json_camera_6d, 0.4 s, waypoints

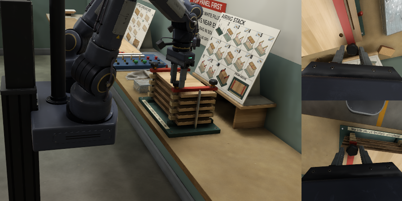R 98 -67 1339, -8 93 36, -53 -34 77, 42. L 160 -166 1605, -8 93 36, 3 -36 93, 40. Base. Camera 606, 8 -93 -36
{"right": {"position": [0.098, -0.067, 1.339], "rotation": [-0.842, 0.131, -0.524, -0.534, -0.344, 0.772], "gripper": 0.042}, "left": {"position": [0.160, -0.166, 1.605], "rotation": [-0.997, -0.083, 0.005, 0.034, -0.355, 0.934], "gripper": 0.040}, "base": [0.000, 0.000, 0.000]}

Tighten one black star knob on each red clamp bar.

{"right": {"position": [0.098, -0.066, 1.340], "rotation": [-0.829, 0.141, -0.541, -0.554, -0.341, 0.760], "gripper": 0.002}, "left": {"position": [0.160, -0.165, 1.606], "rotation": [-0.996, -0.084, 0.005, 0.034, -0.355, 0.934], "gripper": 0.000}, "base": [0.000, 0.000, 0.000]}
